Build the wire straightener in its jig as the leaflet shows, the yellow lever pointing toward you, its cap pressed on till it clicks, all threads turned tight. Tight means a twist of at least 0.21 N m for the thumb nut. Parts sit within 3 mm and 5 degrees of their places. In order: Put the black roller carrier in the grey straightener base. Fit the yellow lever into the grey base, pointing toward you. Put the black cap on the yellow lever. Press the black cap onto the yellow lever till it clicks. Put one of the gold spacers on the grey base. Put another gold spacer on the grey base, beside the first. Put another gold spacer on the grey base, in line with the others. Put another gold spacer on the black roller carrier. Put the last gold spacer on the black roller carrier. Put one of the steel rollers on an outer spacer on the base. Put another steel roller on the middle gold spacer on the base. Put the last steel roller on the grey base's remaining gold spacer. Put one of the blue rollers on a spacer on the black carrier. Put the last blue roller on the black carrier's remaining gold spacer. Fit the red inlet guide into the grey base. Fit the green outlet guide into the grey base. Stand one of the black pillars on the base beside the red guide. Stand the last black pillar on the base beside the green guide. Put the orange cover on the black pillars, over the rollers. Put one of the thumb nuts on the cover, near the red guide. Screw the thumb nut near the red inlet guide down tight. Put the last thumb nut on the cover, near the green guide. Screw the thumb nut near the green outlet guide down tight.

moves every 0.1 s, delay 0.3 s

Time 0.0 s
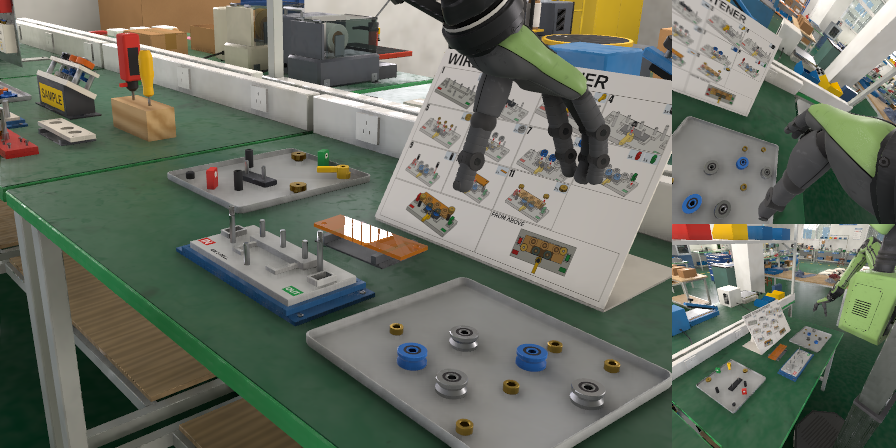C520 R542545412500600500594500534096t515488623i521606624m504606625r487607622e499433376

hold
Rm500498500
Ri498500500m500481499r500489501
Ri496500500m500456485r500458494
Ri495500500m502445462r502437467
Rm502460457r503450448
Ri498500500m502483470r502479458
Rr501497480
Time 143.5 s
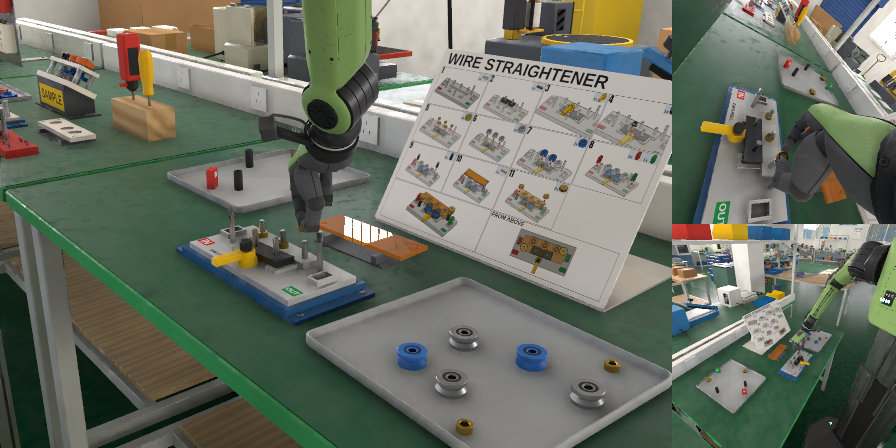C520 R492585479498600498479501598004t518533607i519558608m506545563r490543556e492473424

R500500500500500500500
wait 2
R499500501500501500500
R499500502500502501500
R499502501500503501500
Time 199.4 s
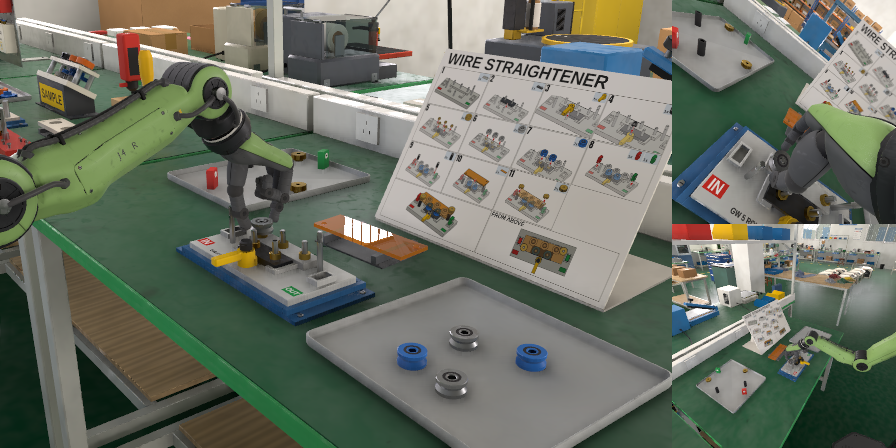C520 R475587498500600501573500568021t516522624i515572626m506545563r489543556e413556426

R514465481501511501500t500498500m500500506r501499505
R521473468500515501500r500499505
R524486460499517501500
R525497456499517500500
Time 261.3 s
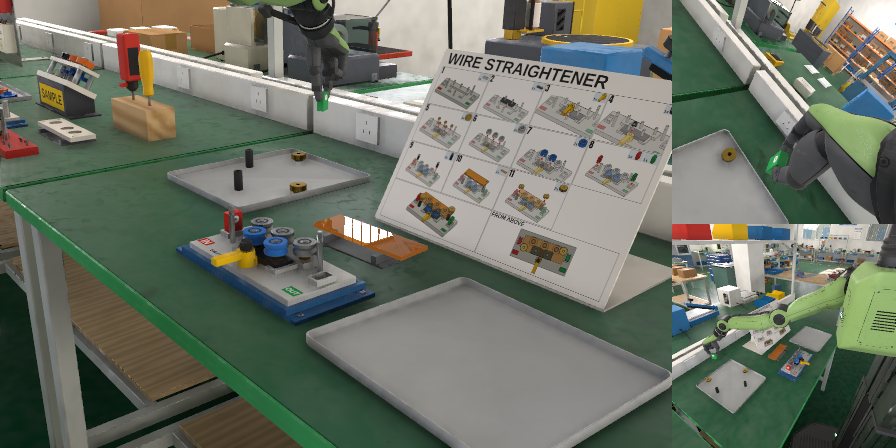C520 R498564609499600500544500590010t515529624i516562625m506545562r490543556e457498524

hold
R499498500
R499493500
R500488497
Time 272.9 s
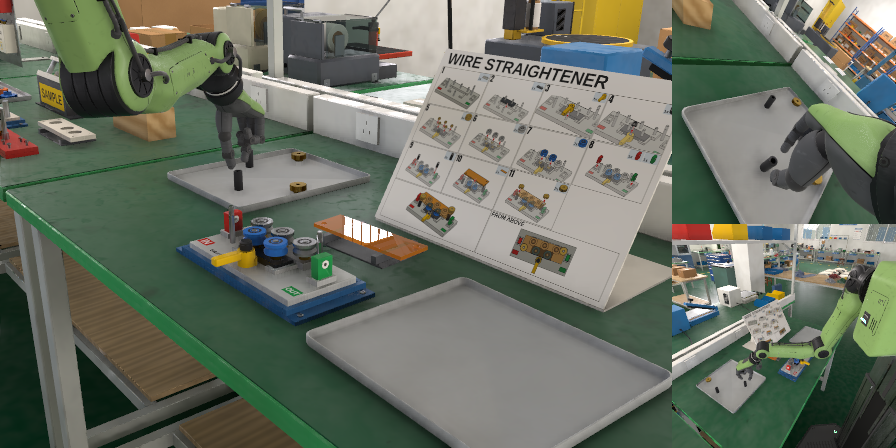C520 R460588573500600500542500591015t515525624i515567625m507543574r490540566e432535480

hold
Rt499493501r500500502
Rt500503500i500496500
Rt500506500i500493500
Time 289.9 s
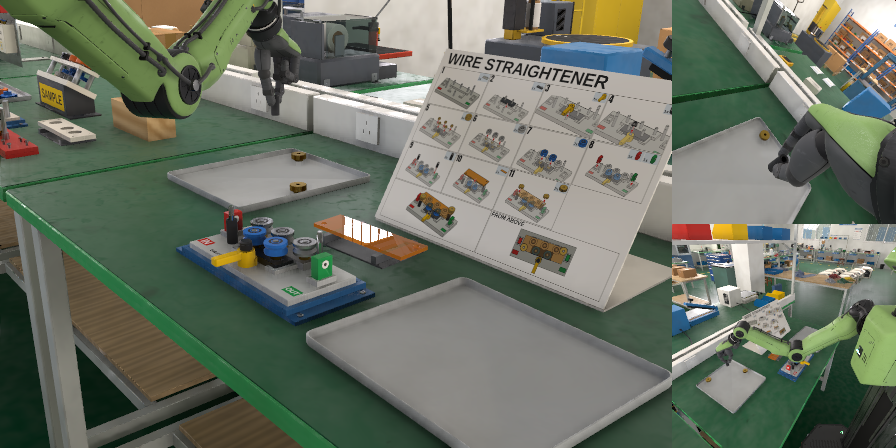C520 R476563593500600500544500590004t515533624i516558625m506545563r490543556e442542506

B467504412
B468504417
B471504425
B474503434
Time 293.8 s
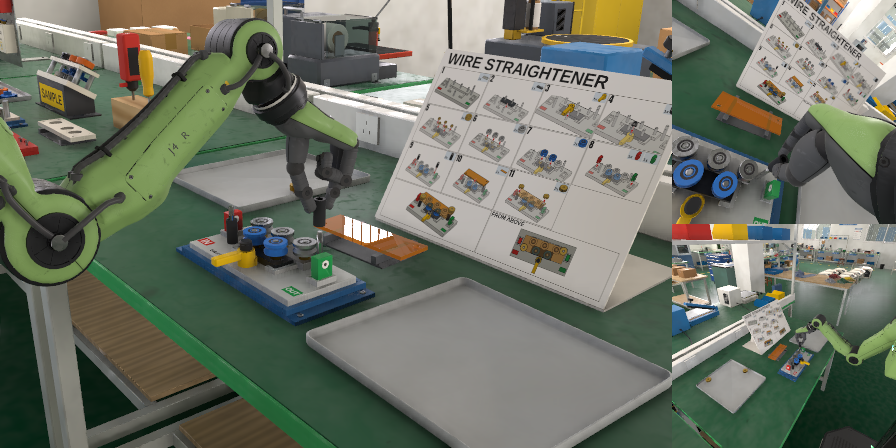C520 R497573474500600500587500549004t515533624i516558625m506545563r490543556e430562419

R500506500500499500500
R500507500
R500506500
R500506500500500500500
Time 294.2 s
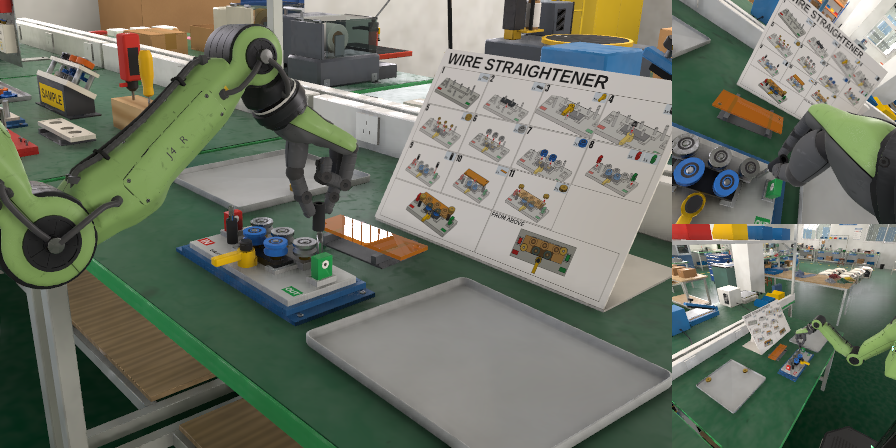C520 R497575474500600500587500549004t515533624i516558625m506545563r490543556e429562419

R500506500
R500506500
R499506500
R499506500
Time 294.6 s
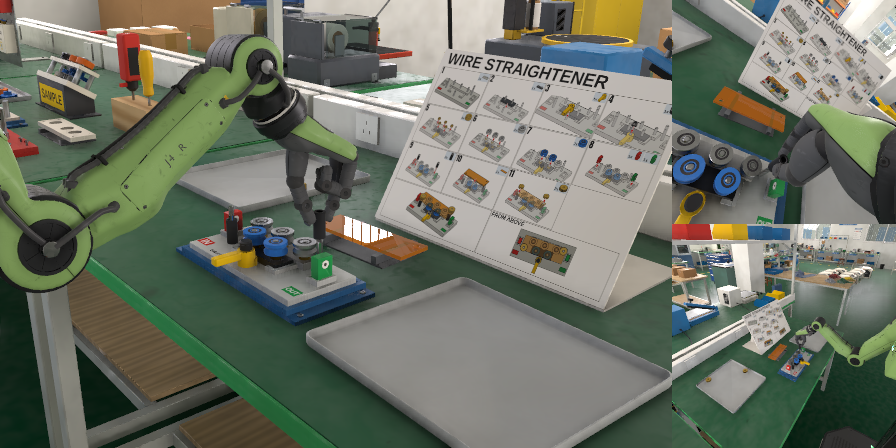C520 R497577474500600500587500549004t515533624i516558625m506545563r490543556e428563418

R500506500
R500506500
R499506500
R499506500
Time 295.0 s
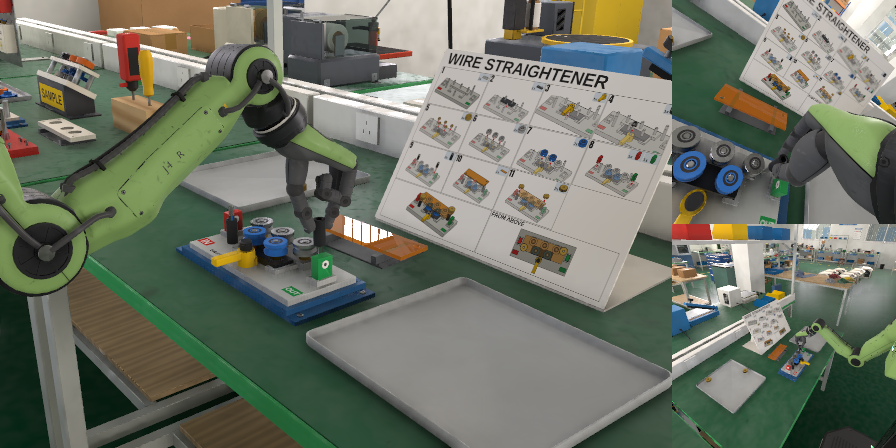C520 R497580474500600500587500549004t515533624i516558625m506545563r490543556e427564417

R500506500
R500506500
R500506500500499500500
R499505500
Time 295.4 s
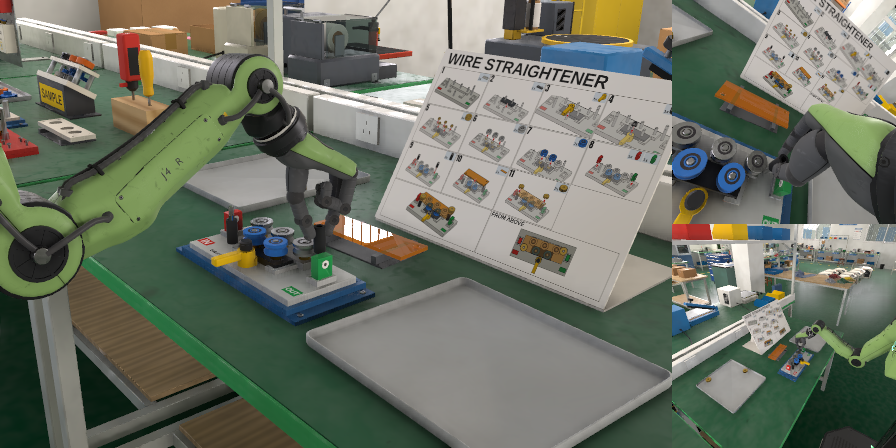C520 R497582474500600500587500549004t515533624i516558625m506545563r490543556e426564417

R499505500
R500506500
R500507500
R500506500
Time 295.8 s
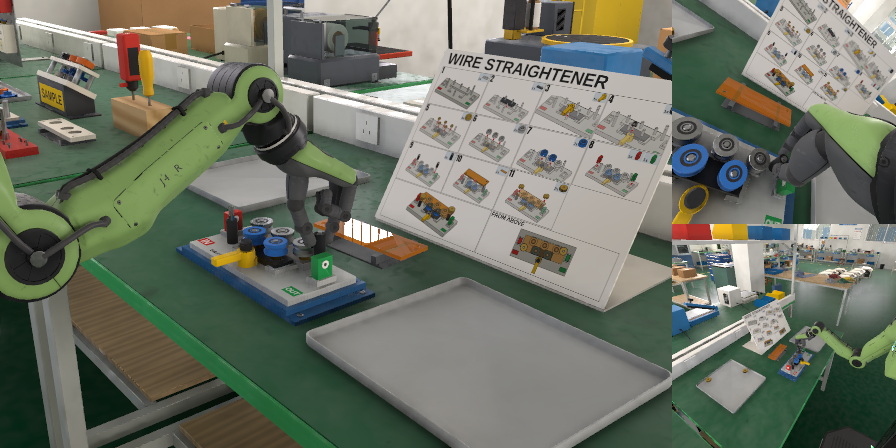C520 R497585474500600500587500550004t515533624i516558625m506545563r490543556e426565416

R500506500
R500505500
R499503500
hold
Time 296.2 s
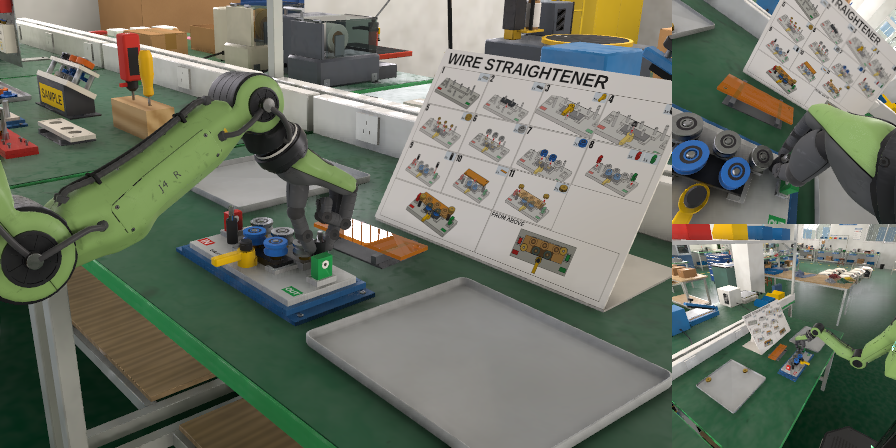C520 R497587474500600500587500550004t515533624i516558625m506545563r490543556e425565416

hold
R500499500t501509498i501491498
Rt500503499i500497499
R500499500t500499500i500501500
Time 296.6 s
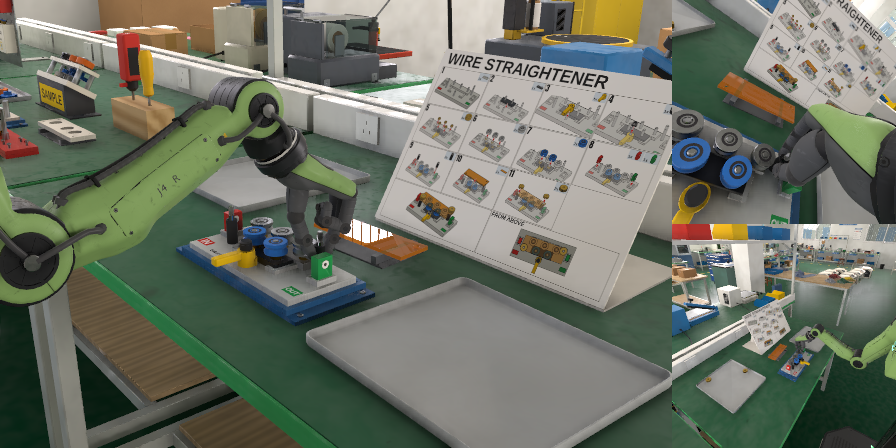C520 R497589474500600500587500550004t515533624i516559625m506545563r490543556e424565415

R500499500t500498500i500502500
Rt500497500i499503500
Rt500496500i499503500
Rt500497500i499504500m500500502r500499502
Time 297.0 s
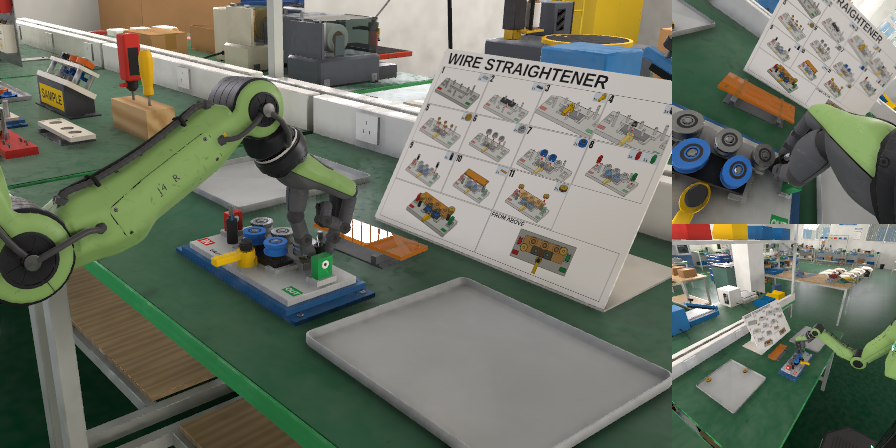C520 R496588474500600500587500550006t515532624i516560626m506545563r490543556e424565415

Rt500499500m500501504r500499505
R500497500i500502499m500499505r500499505
R500488500m500498507r500499506
R500480500r500499505
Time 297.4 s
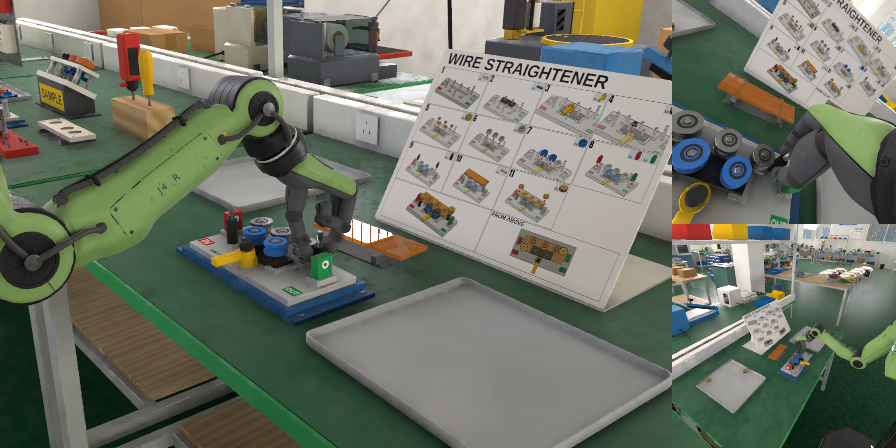C520 R497588474500600500587500550011t515528624i515563626m506545563r490543556e425565415

R500479500500501500500m500499505r500499504
R500483500m500500502
R500490500m500500502
hold
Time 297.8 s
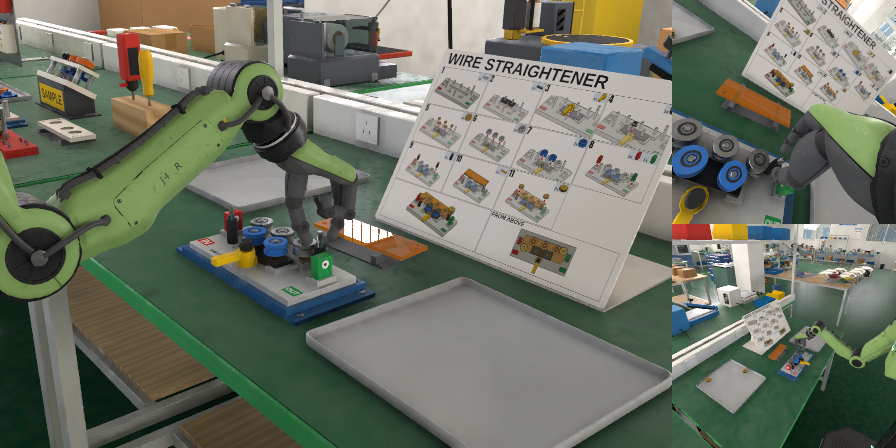C520 R496583474500600500587500550011t515528624i515566625m507543571r490541564e426565416

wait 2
Rt500498501i500502501m500500502
Rt500489502i500513503m499500513
Rt500475502i504526502m498516536
Rt500467499i507533498m498542546
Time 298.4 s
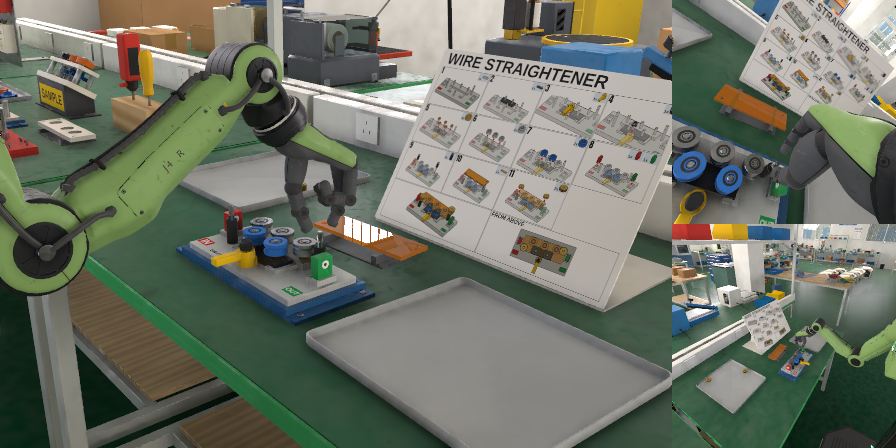C520 R496579474500600500587500549011t515528624i515566625m507543574r490540566e427564417

Rt500471496i507525496m499559534
Ri505514497m502545514
Rm502525502
hold
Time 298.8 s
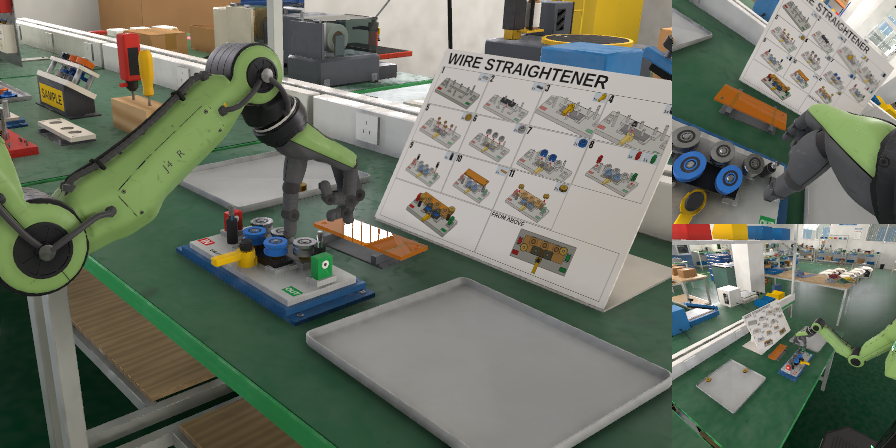C520 R496579474500600500587500549069t515499626i520597626m504570619r490540566e427564417

hold
hold
R501492504500499500500t500512502i500493501m500493500
R504486510500497499500i500488501m500488500
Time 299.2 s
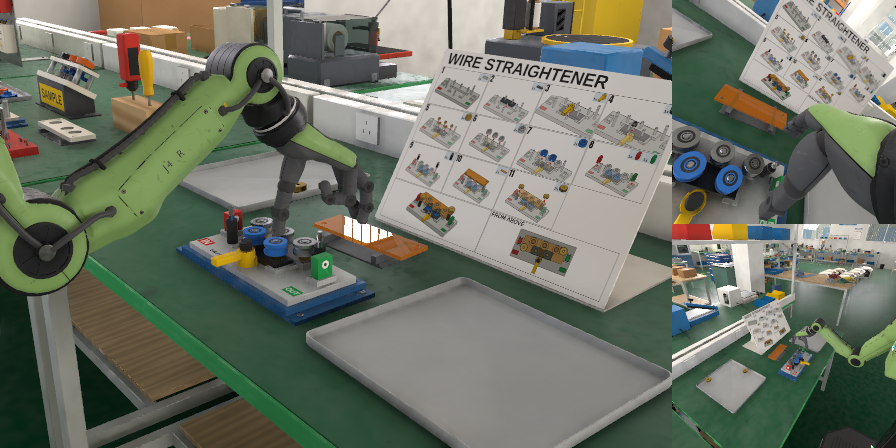C520 R496579474500600500587500549096t515488623i524606624m506606626r490540566e427564417

R510492524500495500500i500487500
R515504536500493501500t500506501i500496500m500491500
R518511543500493501500t500504500i500497500m500496500
R519513544501493500500t500501500m500501500
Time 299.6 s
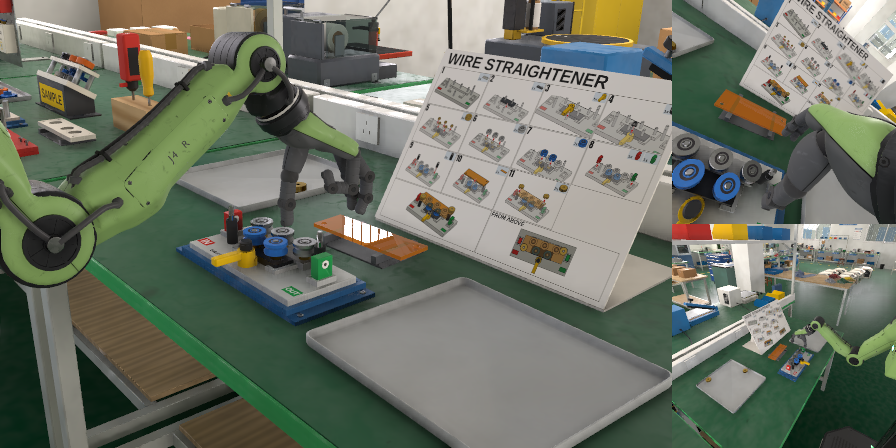C520 R497576476501600500586499551087t515497624i523598626m506599626r490540566e429562419

R518513543501493500500t500504500i500495500m500499499r500500499
R516513541501494499500t500501500i500499500r500500501
R514515536501495499500t500505500i500498500m500496499r500500499
R510518529501495498500t500499500i500501500m500499501r500500501
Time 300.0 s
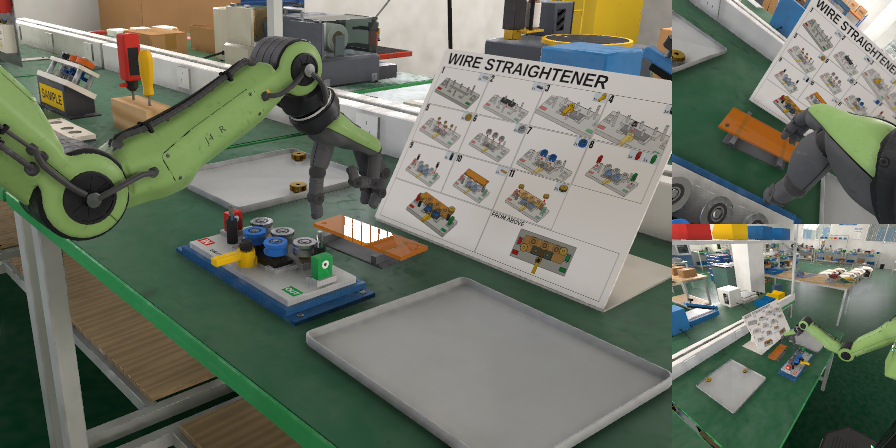C520 R506580494499600500580501560075t515502625i523591625m506593626r490540566e434555431

R505518516m500500501
R502515505500499499500
R500509500
R500503500500500500500
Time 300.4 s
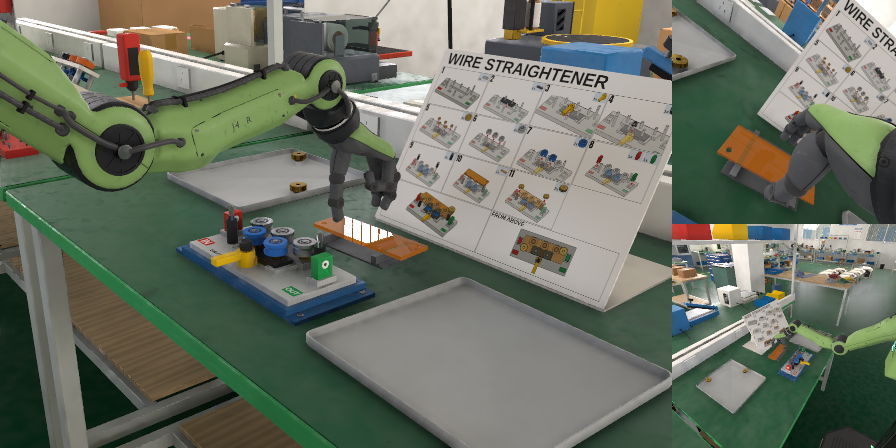C520 R511587508500600500575500566070t515505625i523589625m506590625r490540566e440545441

hold
hold
R499506506500499500500
R498512511500498500500
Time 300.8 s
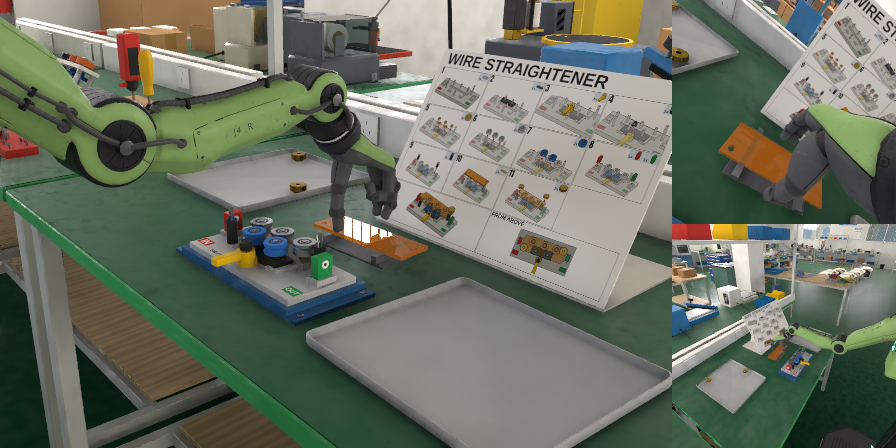C520 R511590508500600500575500566072t515503625i523590625m506591626r490540566e440544442

R498515510500498500500
R499513505
R499508501
hold
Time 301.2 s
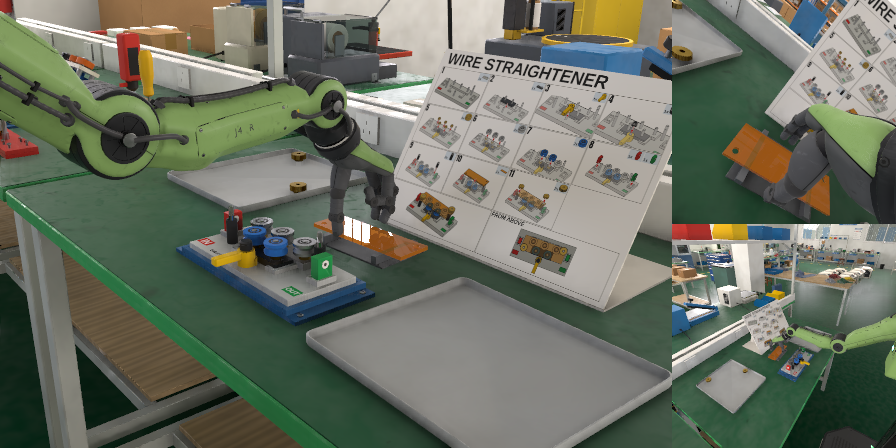C520 R511593510500600500574500568072t515503625i523590625m506591626r490540566e440543443

hold
hold
Rt500503500i500495500m500495500
hold
R500500500t500503500i500495500m500495500
